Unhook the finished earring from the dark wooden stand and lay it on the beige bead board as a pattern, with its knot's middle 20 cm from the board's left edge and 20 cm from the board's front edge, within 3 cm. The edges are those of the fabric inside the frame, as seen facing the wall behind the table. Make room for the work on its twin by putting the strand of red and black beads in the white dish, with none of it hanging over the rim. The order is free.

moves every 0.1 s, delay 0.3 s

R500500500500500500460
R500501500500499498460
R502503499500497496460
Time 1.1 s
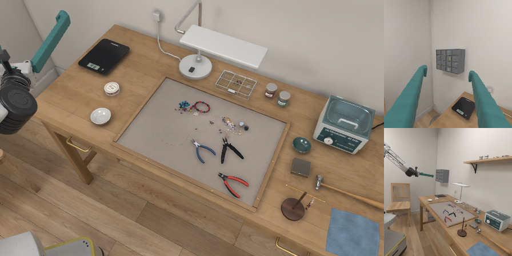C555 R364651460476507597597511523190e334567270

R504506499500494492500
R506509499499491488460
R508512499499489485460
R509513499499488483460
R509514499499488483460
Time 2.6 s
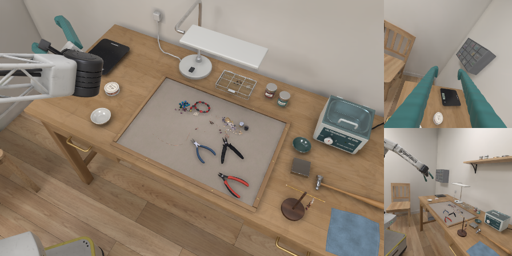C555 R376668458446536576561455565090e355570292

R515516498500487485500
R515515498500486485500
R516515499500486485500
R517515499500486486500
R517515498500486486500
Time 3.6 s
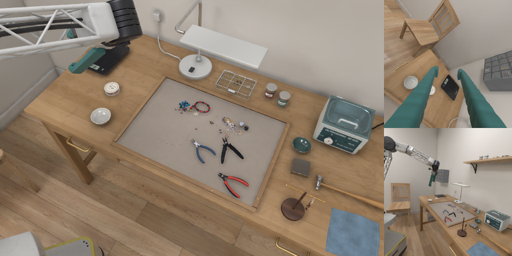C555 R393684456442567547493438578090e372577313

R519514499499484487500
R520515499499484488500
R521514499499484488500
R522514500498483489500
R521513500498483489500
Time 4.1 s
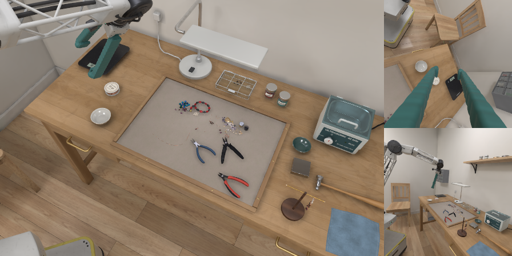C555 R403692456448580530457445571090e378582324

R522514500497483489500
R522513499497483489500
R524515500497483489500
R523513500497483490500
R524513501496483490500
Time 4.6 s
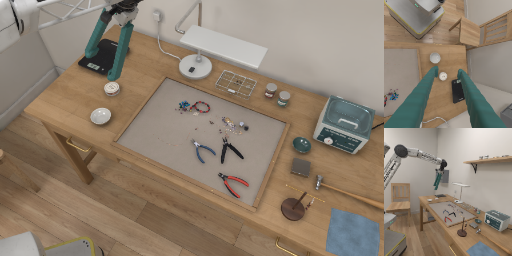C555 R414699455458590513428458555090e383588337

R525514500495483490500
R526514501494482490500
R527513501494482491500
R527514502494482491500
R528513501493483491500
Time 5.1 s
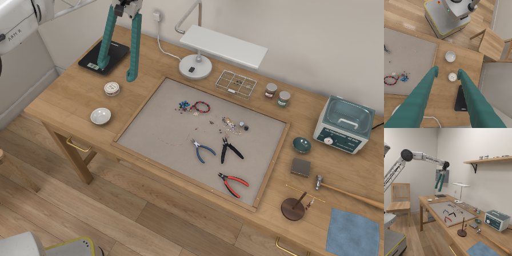C555 R427706456473596496408475531090e386596350

R529513501492483491500
R530514502492483491500
R531513502492483491500
R532513502491483491500
R532514502490483491500
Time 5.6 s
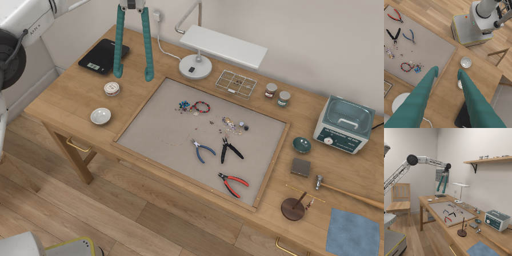C555 R442713457491597479400491502090e389606366

R533513503490483491500
R535513503489483491500
R536514504489483491500
R537515504489484491500
R538513504488484491500
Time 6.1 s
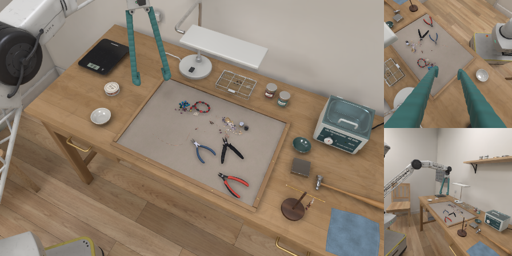C555 R459720458512592464404502473090e389617379

R539514505488484491500
R538515505488485491500
R537513504488485491500
R536513505487484491500
R534512505487485491500
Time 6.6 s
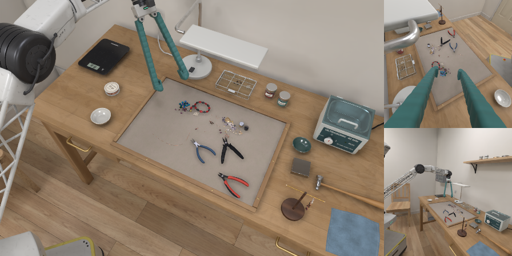C555 R478727461535581453416505446090e389630392

R532513506488485491500
R526510504490488492500
R519507503493491494500
R511504501497494497500
hold
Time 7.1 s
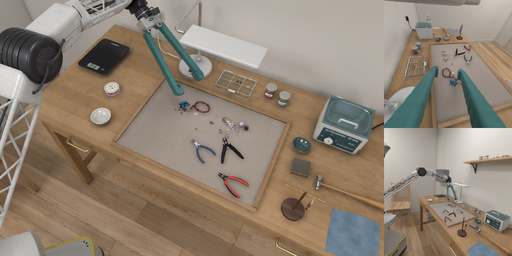C555 R496734464557564448433501426090e388639401

hold
R500500500
R500500500500500500500
hold
R501500500500500499460
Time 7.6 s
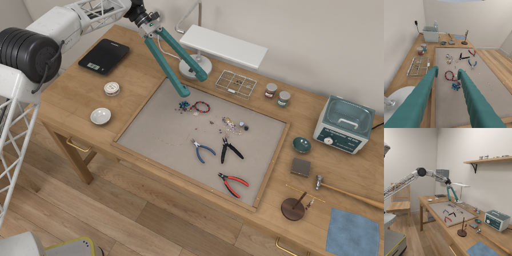C555 R500735464563559450438500422090e387640402

R503501498498500498460
R506504497496500496460
R511508495494500492500
R514511493492500489500
R516514492489500487460
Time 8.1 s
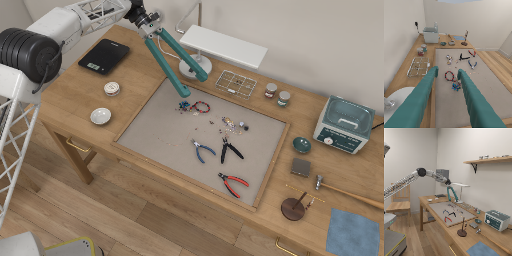C555 R501736464564557449438500422090e387641402

R517514492488500486460
R515514493490500487460
R513513494491499488460
R510514495492499490468
R507518496493500492500
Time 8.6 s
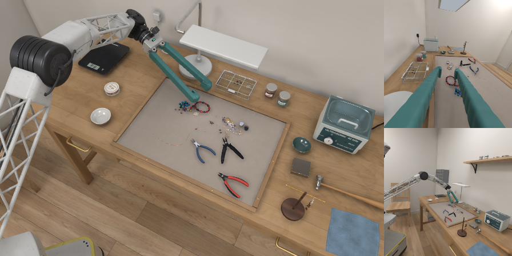C555 R509742460573535441437500422055e388653410

R504516496496500495500
R502515497498500497500
R501511498499500498500
R500511500
R500507500
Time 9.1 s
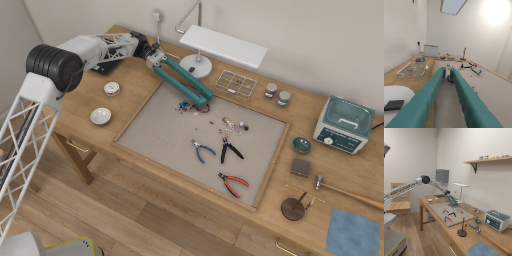C555 R513750458577518439438500422018e391667418

hold
hold
R500507500501500501491
R500507499501500501491
R501507499500500501491
hold
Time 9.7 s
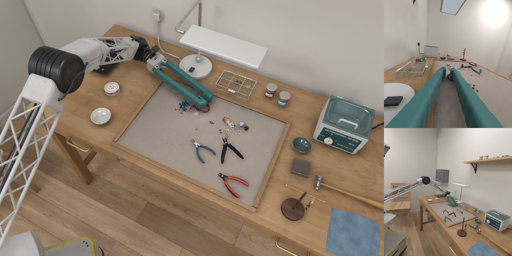C555 R513752458577516439438500422018e391670419

hold
R500507500501500501500
R500508500501500501493
R500508500501500501495
R501507500501500501495
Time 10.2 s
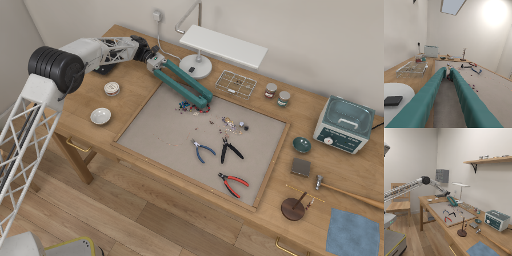C555 R513752458577516439438500422011e391670419

R501507500501500501495
R501508501501500501494
hold
hold
hold
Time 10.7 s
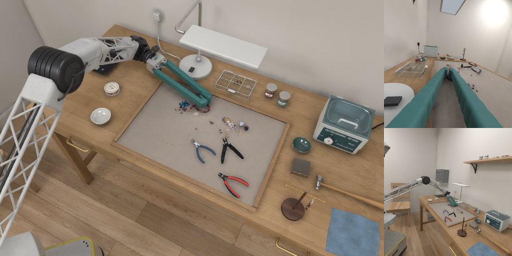C555 R513752458577516439438500422004e391670419

R501506501
R501503501
R501498501
R501494500
R499489498
R498488498
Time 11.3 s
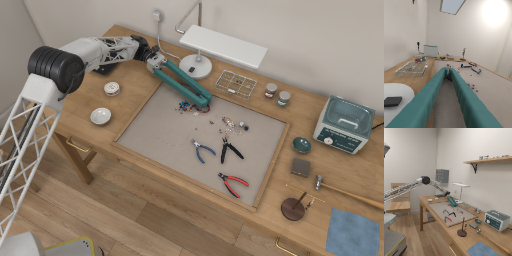C555 R513752458577517438438500422003e391669419

R498490498
hold
R500498499
hold
hold
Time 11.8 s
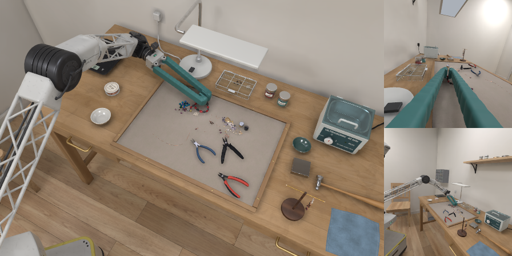C555 R512747458577518439438500422003e390666417

R500500499500500500515
hold
hold
hold
hold
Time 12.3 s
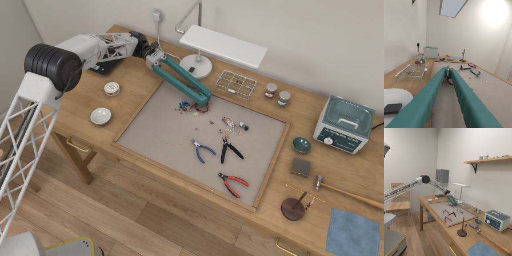C555 R512747457577518439438500422003e391666417

hold
hold
hold
hold
R501503500
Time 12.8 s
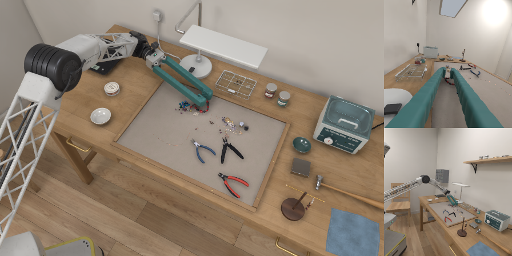C555 R512747457577518439438500422021e391666417

R502507500
R502510499
R502510499
R502507500
R501503500
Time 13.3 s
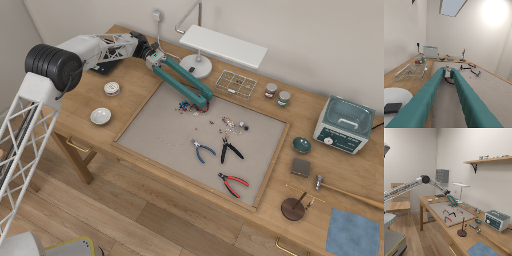C555 R513748457577518439438500422021e391667417

hold
R500500499500500500479
hold
R500500500
hold
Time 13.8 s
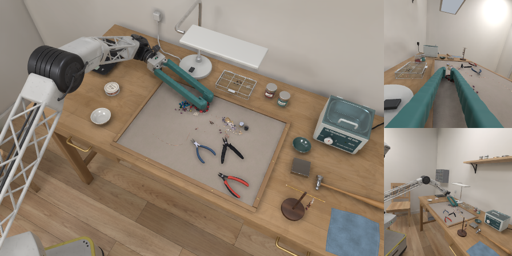C555 R513751457577517439438500422021e392668418

hold
hold
hold
hold
hold
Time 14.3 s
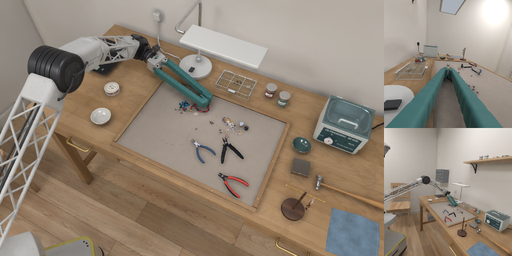C555 R513751457577517439438500422000e392668418

hold
hold
hold
hold
R499501499500500500518
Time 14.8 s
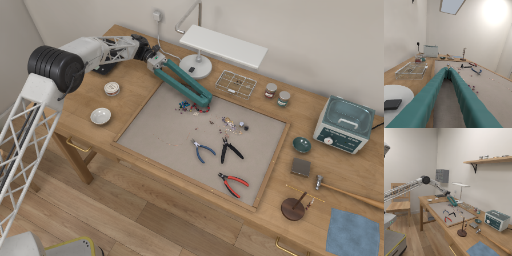C555 R513751457577517439438500422000e392669418

hold
hold
hold
R500501499
hold
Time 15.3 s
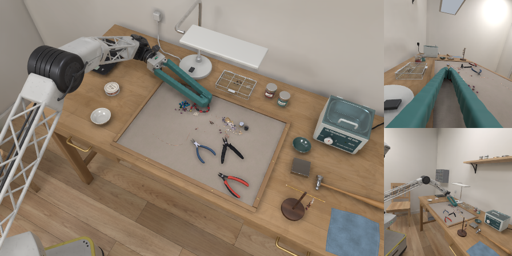C555 R513751457577517439438501422000e391668418

hold
hold
R500501500
R500504500
R499506500500500500482
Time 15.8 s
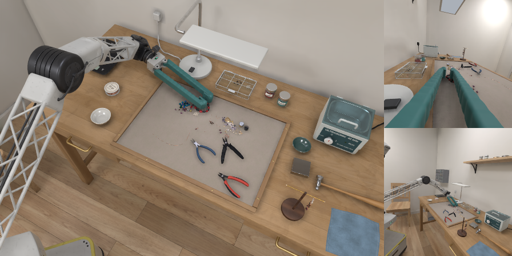C555 R513751457577517439438500422018e391668418

R499506500
hold
hold
R500506500
hold
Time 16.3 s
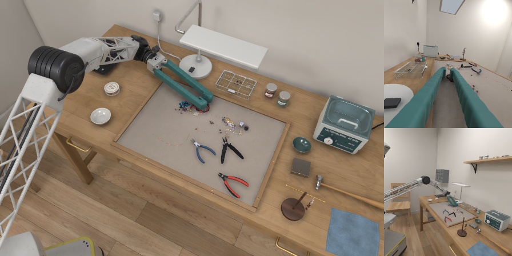C555 R513752457577517438438500422018e392669419

hold
hold
hold
hold
hold
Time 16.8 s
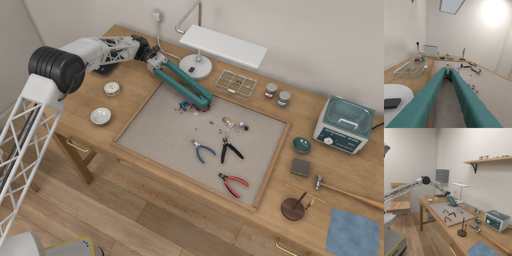C555 R513752457577517438437500422004e392669419

R500506501
R500505501
R500501500
R499496500
R498491498
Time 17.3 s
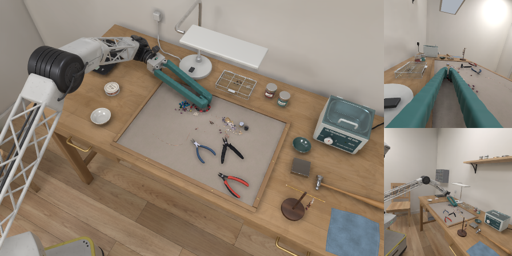C555 R513752457577517439438500422003e391669418

R496490496
R495490494
R495493494
hold
hold
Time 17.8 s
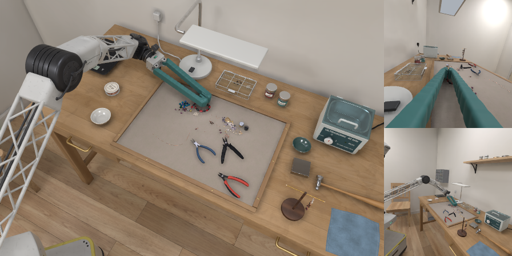C555 R512749456577517439438500422000e391666417

hold
R500499500500500500540
hold
hold
R500500499
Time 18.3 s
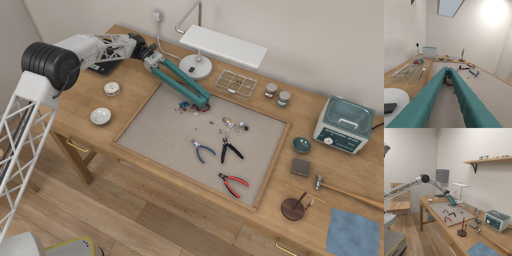C555 R511747455577517439438500422000e390663416

R500500499
hold
hold
hold
hold
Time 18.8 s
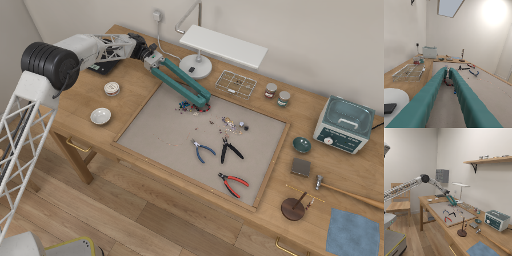C555 R511747455577517439438500422011e390663416

hold
hold
hold
R500500501500498500479
R500500502500495500500
R499499503500493500500
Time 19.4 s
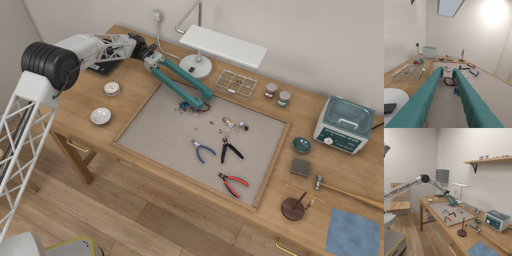C555 R511747455577517439438500422040e390663416

R499500503500492500500
R499500504501492501500
R500500504501492501500
R499499504501492501500
R499500504500491501500
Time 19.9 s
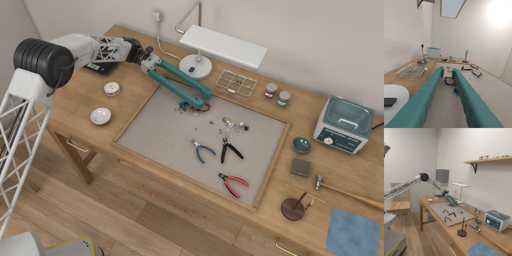C555 R511747456583516446445500416033e387657414

R499500504500491501500
R499500504500492501500
R499502504501493502500
R499504503501495502500
R500507501500497501500
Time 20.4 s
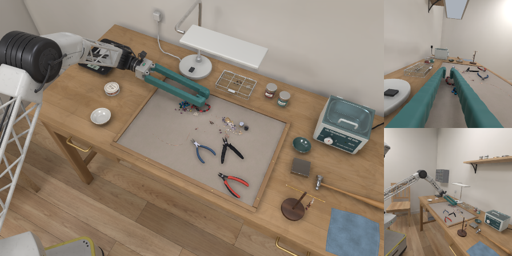C555 R510747458590516460459500409019e383647409

R500512500
R500511500
R500509500
hold
hold
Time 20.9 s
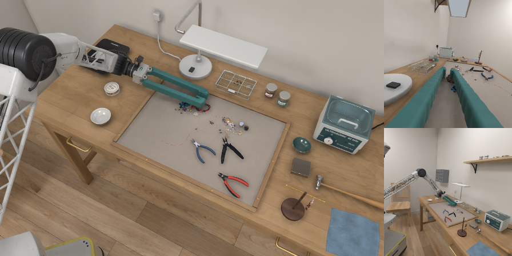C555 R510751460593517467467500406019e381643406

R500501500
R499498500501500502500
R497497501501500503500
R495498501502500505500
R494500501502500505500
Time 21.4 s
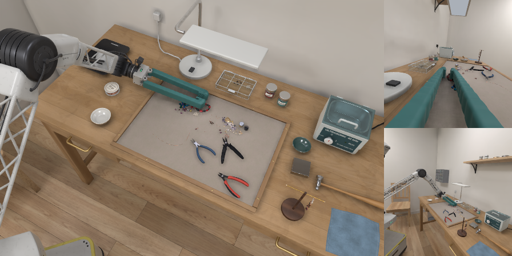C555 R510752460593517467467500406019e381644407

R495499501502500505500
R497503500
R499505500
R500506500
R500505500500500501490
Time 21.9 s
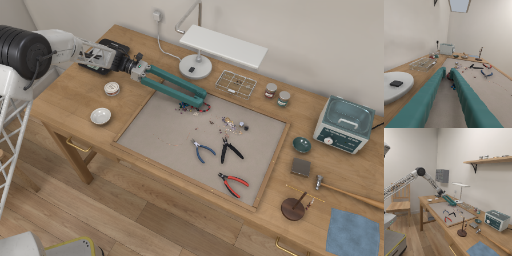C555 R507751460591525468467500406019e380639404

R500505500500500501490
R500505500500500501490
hold
hold
R500505499500500500484
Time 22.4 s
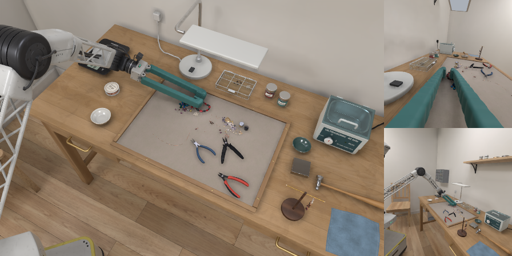C555 R507752460591525468467500406019e380639404

hold
R500505499500500501500
hold
hold
hold
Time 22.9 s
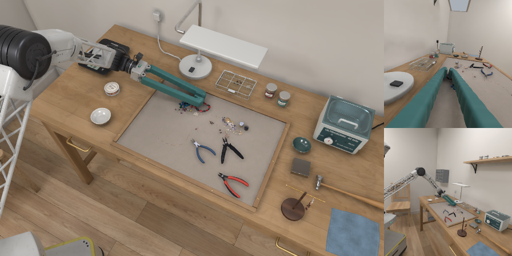C555 R507752460591525468467500406006e380639404

hold
hold
hold
R500501499
R500496499
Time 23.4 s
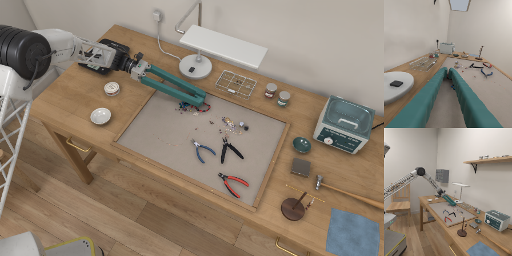C555 R507752460591526468467500406005e380639404

R500489499
R500483498
R499480497
R499478497
R499483498
hold
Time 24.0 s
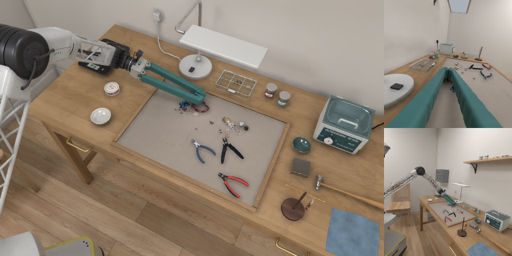C555 R507748460591526468467500406000e379636402

hold
R500500500500500500534
hold
hold
hold
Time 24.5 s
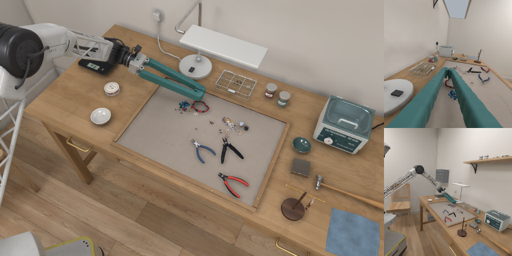C555 R507742459591526468467500406000e378633399

hold
hold
hold
hold
hold
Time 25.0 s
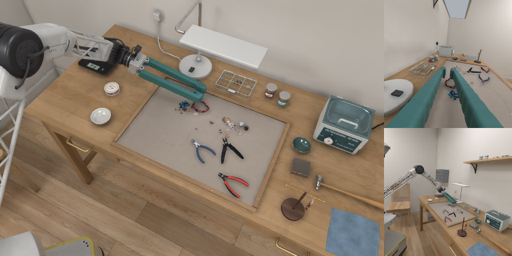C555 R507742459591526468467500406023e378633399

hold
R502503499500501499485
R504507499499503497500
R506512500498505495500
R506514500497506494500
R506513500498504495500
R504512500498503496500
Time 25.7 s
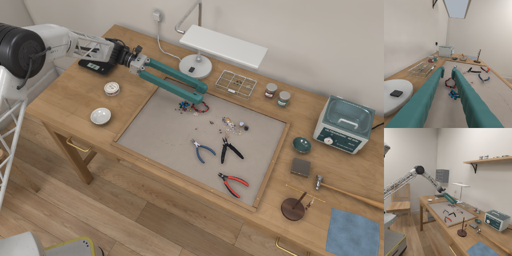C555 R508743459591525466465500406034e379635401

R502510499
R501511500
R500509499
R500510500
hold
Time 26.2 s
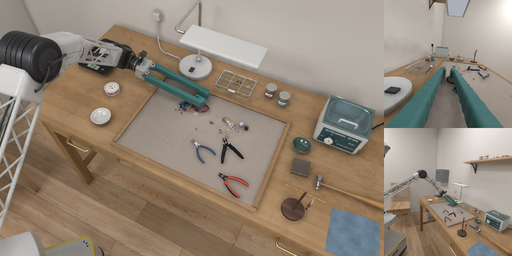C555 R510750459589518459458499409019e383648409

R500506500500500500491
R500506500500500501491
R500506500500500501491
hold
hold
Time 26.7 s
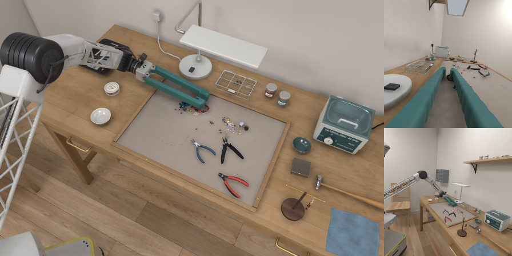C555 R510752459590517459458500409019e383650411

hold
R500506500500500501487
hold
hold
hold
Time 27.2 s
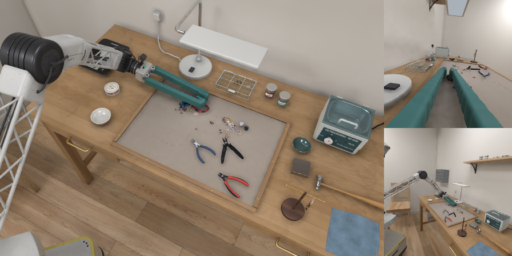C555 R510752459590516459459500409011e383650411

hold
hold
hold
hold
hold
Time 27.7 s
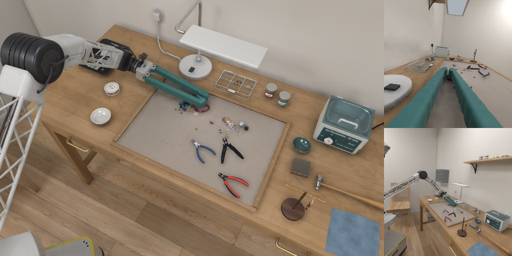C555 R510752459589517458458500409005e383650411

hold
hold
hold
R500506500500500501508
hold
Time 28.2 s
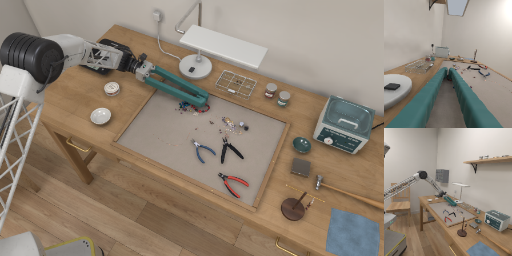C555 R510752459590517459458500409004e383650411

R500505500
R500503500
R500501499
R500499499
R500495499
R499490499
R499488498
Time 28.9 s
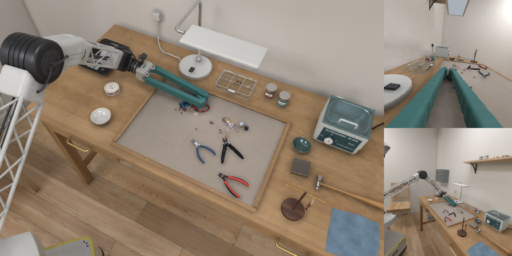C555 R510752459590517459458500409004e383650410

R499489498
R500492498
hold
R500499500
hold
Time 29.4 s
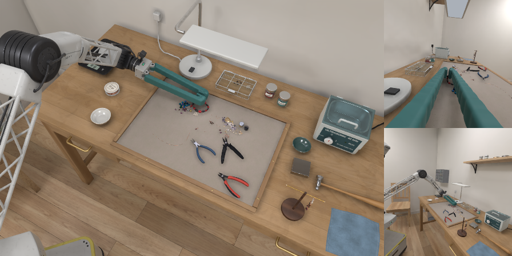C555 R510748459590518459459500409004e382647408

hold
hold
hold
hold
hold
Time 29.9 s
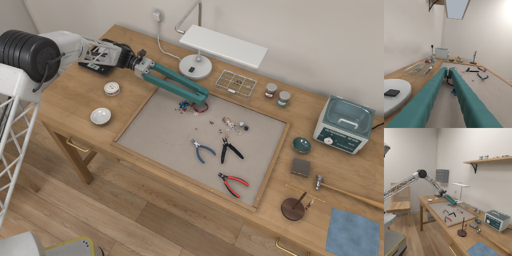C555 R510747459589517459458500409004e382646408

hold
hold
hold
hold
hold
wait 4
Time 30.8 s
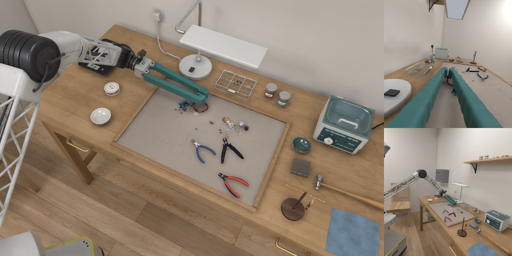C555 R510747459589517459458500409004e382646408

hold
R500495499
R500489499
R500481500
R500476500
R500472500
R500471500
R500469500
